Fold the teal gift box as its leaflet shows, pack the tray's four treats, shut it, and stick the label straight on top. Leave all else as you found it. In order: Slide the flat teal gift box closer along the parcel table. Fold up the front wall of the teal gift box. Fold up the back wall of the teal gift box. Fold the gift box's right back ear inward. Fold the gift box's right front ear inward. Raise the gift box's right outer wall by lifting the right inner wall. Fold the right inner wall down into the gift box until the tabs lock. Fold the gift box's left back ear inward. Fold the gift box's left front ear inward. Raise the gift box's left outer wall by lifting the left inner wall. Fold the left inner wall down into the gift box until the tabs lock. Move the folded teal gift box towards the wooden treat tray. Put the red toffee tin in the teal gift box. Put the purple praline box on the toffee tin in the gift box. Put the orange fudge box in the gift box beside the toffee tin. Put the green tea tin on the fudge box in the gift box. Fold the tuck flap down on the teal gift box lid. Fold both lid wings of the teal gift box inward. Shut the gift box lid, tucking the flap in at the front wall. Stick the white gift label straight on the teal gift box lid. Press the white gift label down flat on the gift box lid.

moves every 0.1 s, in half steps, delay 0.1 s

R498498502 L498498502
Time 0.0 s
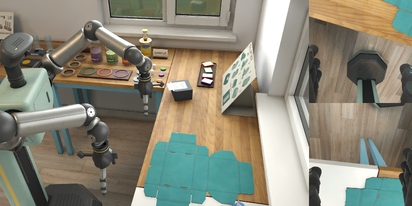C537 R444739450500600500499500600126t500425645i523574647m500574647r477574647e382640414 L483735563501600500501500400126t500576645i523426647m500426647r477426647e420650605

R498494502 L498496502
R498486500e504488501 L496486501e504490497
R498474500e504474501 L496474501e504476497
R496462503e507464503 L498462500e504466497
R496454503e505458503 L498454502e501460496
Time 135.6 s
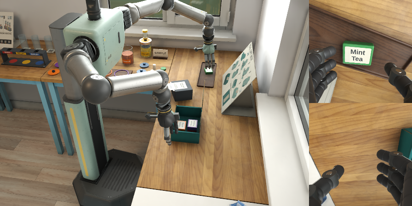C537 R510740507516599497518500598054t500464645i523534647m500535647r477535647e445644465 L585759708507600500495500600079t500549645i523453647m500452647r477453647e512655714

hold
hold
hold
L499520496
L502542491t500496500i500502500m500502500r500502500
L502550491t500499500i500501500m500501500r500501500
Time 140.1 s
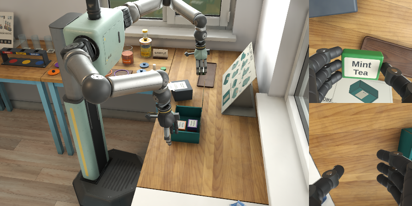C537 R510740507516599497518500598054t500464645i523534647m500535647r477535647e445644465 L564743658507600500503500600061t500541645i523463647m500463646r477462646e514648711

L447500387500506500500e546492432
L447500387498506500500e544498426
L447500389498506500500e542498418
L449500389498506500500e540496408
L455502387500506500500
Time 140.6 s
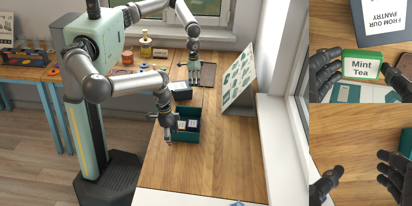C537 R510740507516599497518500598054t500464645i523534647m500535647r477535647e445644465 L550744627507600500509500600061t500541645i523463647m500463646r477462646e526645693

L462506384500506500500
L468510380498506500500
L472510381498506500500
L472510383500506500500e509508381
L469514386500506500500e501510381
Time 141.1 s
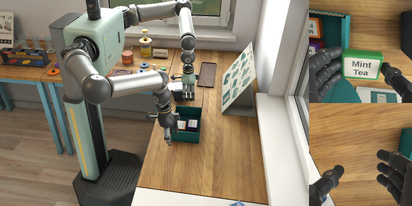C537 R510740507516599497518500598054t500464645i523534647m500535647r477535647e445644465 L541746594507600499514500599061t500541645i523463647m500463646r477462646e535648663

L459518388e494518386
L451528398498504500500e485526393
L451558423
L462576451
L478560478
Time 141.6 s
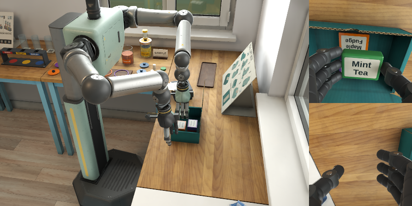C537 R510740506516599497518500598054t500464645i523534647m500535647r477535647e445644465 L531755566506600499518500598061t500541645i523463647m500463646r477462646e532654634

L493532497
L499518504
L499514504
L499506502
hold
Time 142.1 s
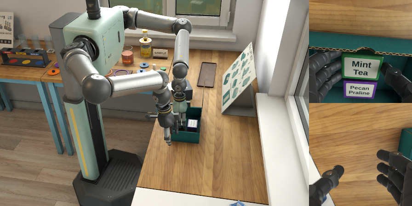C537 R510740507516599497518500598054t500464645i523534647m500535647r477535647e445644465 L528766563507600499518500598061t500541645i523463647m500463646r477462646e531661629

hold
hold
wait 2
L501500504
L501500506
hold
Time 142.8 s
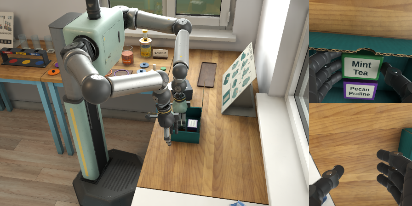C537 R510740506516599497518500598054t500464645i523534647m500535647r477535647e445644465 L528766563507600499518500598061t500541645i523463647m500463646r477462646e531661629

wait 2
Lt500495500i500502500m500502500r500502500
Lt500499500i500501500m500501500r500501500
Lt500501500i500499500m500499500r500499500
hold
Lt500501500i500499500m500498500r500499500
Lt500501500i500498500r500498500
Lt500505500i500495500m500495500r500495500
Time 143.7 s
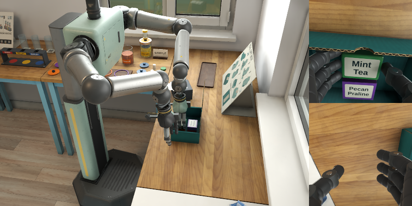C537 R510740506516599497518500598054t500464645i523534647m500535647r477535647e445644465 L528766564507600499518500598064t500543645i523462647m500461647r477461646e531661630

Lt500508500i500491500m500491500r500491500
Lt500507500
Lt500504500
Lt500501500
hold
L499490502i500499500
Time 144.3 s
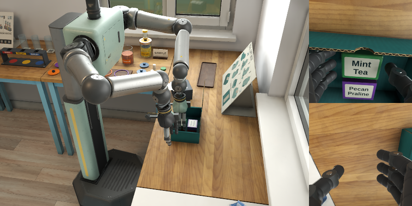C537 R510740506516599497518500598054t500464645i523534647m500535647r477535647e445644465 L528766564507600499518500598080t500550645i523453647m500452647r477452647e531661630

L499476502
L499454506
Re502502501 L501424512e505448513
L503414528e506424525
L506426558e508426550
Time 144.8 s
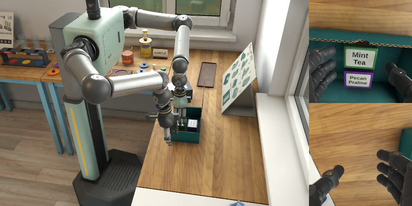C537 R510740506516599498518500598054t500464645i523534647m500535647r477535647e445644465 L528756564507600498518500598080t500549645i523452647m500452647r477452646e532655632

L510444584
L512458596500500500500
L513464600500500498500e500454588
L513466600501500494500e494448586
L512464596500500492500e490464589
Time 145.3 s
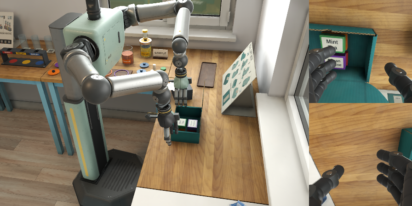C537 R510740507516599497518500598054t500464645i523534647m500535647r477535647e445644465 L531741586508600498518501598080t500549645i523452647m500452647r477452646e534639653

L512464596500500490500e486476598
L512472577498498490500e484484580
L506486542
hold
hold
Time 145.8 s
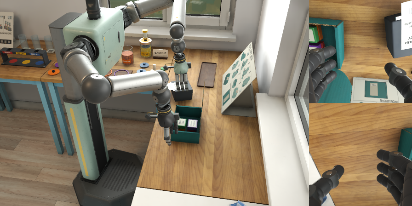C537 R510740507516599497518500598054t500464645i523534647m500535647r477535647e445644465 L534734606515599496517501598080t500550645i523452647m500452647r477452646e530632675

L499500496502500500500
hold
hold
R519462530526522496500t500503500i500497500m500496500r500497500 L504472501475478506500t500497500i500503500m500503500r500503500
R540430558552544492500t500507500i500493500m500493500r500493500 L514446497449456512500t500494500i500506500m500507500r500507500
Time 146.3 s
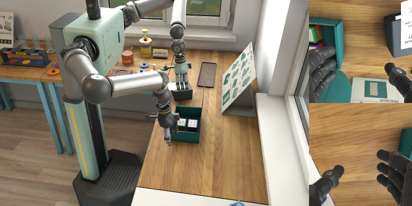C537 R510740507516599497518500598054t500464645i523534647m500535647r477535647e445644465 L534734606515599497517500598080t500550645i523452647m500452647r477452646e530632674

R549416569560554492500t500510500i500490500m500490500r500490500 L520438497442446516500t500490500i500510500m500510500r500510500
R546424565559554498500t500512500i500489500m500489500r500489500 L519446495446446523500t500490500i500511500m500511500r500512500
R548440546558552511500t500507498i500497499m500496499r500497499 L526456488451448534500t500492500i500512500m500512500r500512500
R548458528557548525500t500501500i500499500m500498500r500499500 L531466484457450543500t500492500i500512500m500512500r500512500e465532560
R545472516556546536500t500502500i500498500m500497500r500498500 L533474482463452552500t500491500i500512500m500512500r500512500
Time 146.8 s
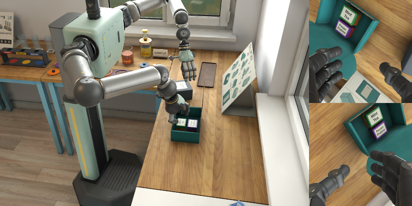C537 R524720524524588540563454563031t500475645i523524646m500524647r477524646e440647463 L540719603506588454462545581055t500539645i523466647m500466647r477466647e517642708

R542480511555544540500t500506499i500497500m500496499r500497500 L533480482466456557500t500489500i500511500m500511500r500511500
R539484507553542543500t500516495i500492498m500491497r500492498e535524516 L533484484467458559500t500488500i500505500m500505500r500505500
R536486506552540547500t500501500i500498500m500499500r500499500 L534486486468458563500t500494500i500504500m500504500r500504500
R536488506552538547500t500504499i500497500m500498500r500498500 L531490484470460563500t500494500
R541494507550538546500t500494502i500502501m500503501r500502501 L534494480472462562500t500497499e507534496
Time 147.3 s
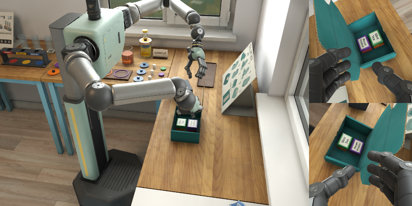C537 R534716527514570570593467514017t500483643i523519645m500518645r477520645e447653465 L549715598489570429417532546032t500527645i523477647m500477647r477477647e514650712

R550506511547534542500m500502501r500501501 L542504469473466558500t500494498i500504499m500503499r500503499
R555512514539528534500 L547512462478472546500t500498500i500501500m500501500r500501500
R536512512523518521500 L531512476486482528500t500499500
R512502505 L508502492r500499500
Lr500499500
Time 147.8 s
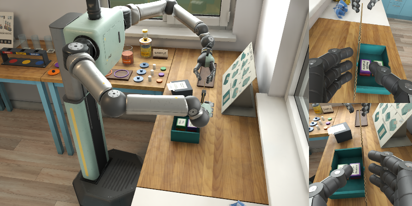C537 R548717530515545588598504481025t500478644i523521646m500521647r477522647e457665472 L560716590484545412401495516026t500523645i523479647m500479646r477479646e517660708

hold
R496498499500500500500
hold
L501502498
L499500496
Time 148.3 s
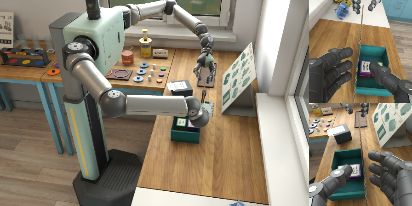C537 R547716530516545588598504480025t500478644i523521646m500521647r477522647e457665472 L559715590484545412401496516026t500523645i523479647m500479647r477479646e517660708

hold
L496498499
hold
hold
R504498526 L494498477
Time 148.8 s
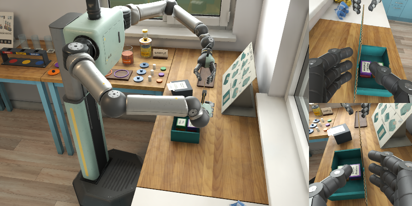C537 R547716530516546588598504481025t500478644i523521646m500521647r477522647e457665472 L560716590484545412401496516026t500523645i523479647m500479647r477479646e517660708

R508498550 L489498453
R508500558 L487498444
R508500552t500501501i500499501m500498500r500498500 L488500447t500499500i500502500m500502500r500501500
R503498532t500504501i500496501m500494500r500495500 L490498467t500496500i500505500m500505500r500504500
R499496513t500504500i500495500r500495500 Li500505500
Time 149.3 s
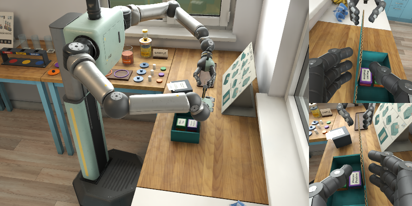C537 R549717541516546588598504481025t500478645i523521647m500521647r477521647e459668473 L558716579484545412401496516026t500523645i523479647m500479647r477479646e521662702

Rt500505500i500494500m500494500r500494500 Lt500496500i500505500m500505500r500504500
Rt500506500i500494500m500494500r500494500 Lt500496500i500505500m500505500r500504500
Ri500494500m500494500r500494500 Lt500496500i500505500m500505500r500504500
Rt500505500i500494500m500494500r500494500 Lt500496500i500505500m500505500r500504500
Rt500505500i500493500m500494500r500494500 Lt500496500i500505500m500505500r500504500
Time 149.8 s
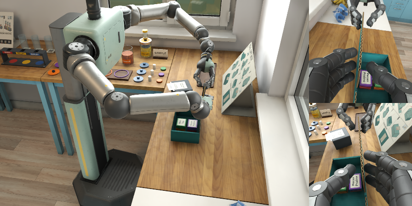C537 R549716543516545588598504480010t500484645i523513647m500512647r477513647e459668474 L557716578484545412401496516013t500518645i523487647m500486647r477484646e522662701

Rt500505500i500494500m500494500r500494500 Lt500496500i500505500m500505500r500504500
Rt500505500i500494500r500494500 Lt500496500i500505500m500505500r500504500
Ri500496499m500496499r500498499 Lt500496500i500505500m500505500r500505500
Rt500511495i500494497m500493497r500493497 Lt500501500m500504500r500505500
Rt500522487i500489493m500487493r500487493 Lt500501500r500505500
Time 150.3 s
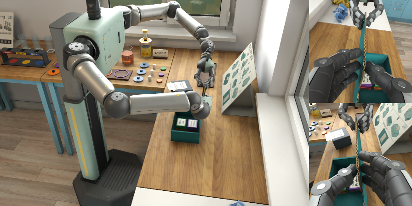C537 R549716543516545588598503480000t500489646i523506647m500507648r477508648e459668474 L557716577484545412401496516002t500513645i523493647m500493647r477490646e522662701

Rt500530480i500484491m500483490r500482491 Lt500499500m500501500r500499500
Ri500485492m500483491r500483491 Lt500487495i500506497m500506497r500505498
Ri500484492m500483491r500483491 Lt500476488i500512494m500513494r500510495
R496498499499498496500 L496498499499502496500t500470481i500517491m500518490r500515492
R488500501495488479500 L490498502497512478500t500472482e501492498
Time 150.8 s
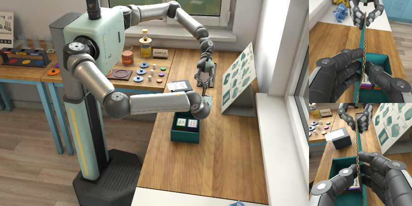C537 R549716543516546588598504480000t500491644i523505646m500505646r477506646e459668474 L557716577484545412401496516000t500511644i523496646m500495647r477494646e522662701

R482502502492478457500 L482500504492522457500t500472483i500517491r500515493e499484502
R478504503489472445500 L479502505489528445500r500514493
R478506503489472443500 L479504505489530443500i500518491r500513494
R482508502489470443500m500483492r500486494 L482508504489530443500i500519490r500511494
R484510502487470444500e495486495 L484510504491530445500
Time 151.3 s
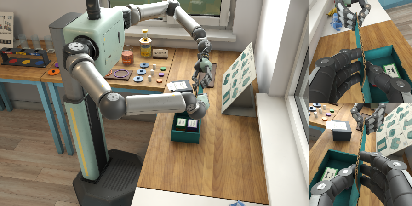C537 R545717544516545588594466500000t500490644i523506647m500505646r477504645e455667471 L553716578484545412412534533000t500510644i523494647m500496646r477497645e521660703

R484514502487470444500i500481491r500489495e495486495 L484512504491530443500t500471482i500521489r500509496
R484516502489470443500e497486495 L484516504491530443500
R486518501489470443500e496490499 L486518503489530443500r500507497
R488518501487470444500i500479489m500484492r500491496 L488518503489530445500
R490520500487468444500 L490520502491532445500t500470481i500523487m500517492r500506498
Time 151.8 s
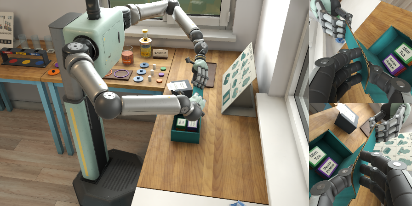C537 R542720544517545588561425526000t500489645i523508648m500505646r477502644e452664469 L550719579485545412452575546000t500511645i523493648m500496646r477498644e520658704

R492522500487468444500 L492522502491532443500
R494522499487468446500t500531480r500492497 L492522502491532445500e511492485
R494522499487466446500 L494522501493534444500
R498522499485466444500 L496522501493534442500
R500518500485472452500 L500520500494528450500
